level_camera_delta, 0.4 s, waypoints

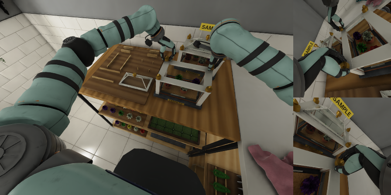R 291 342 391, 0 100 0, 77 0 64, 19, tips 13 24 104, 18 58 106, 3 54 106. L 88 342 476, -1 100 1, -100 -1 -3, 20, tips 13 -23 104, 21 -56 106, 5 -56 106. Base. Head 20 47. Camera 494, -5 83 55, 100 6 0

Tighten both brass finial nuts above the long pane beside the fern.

R501500501500398500507t500497500i500502500m500504499 L501500499500398499504t500501500i500498500m500497500 E499500
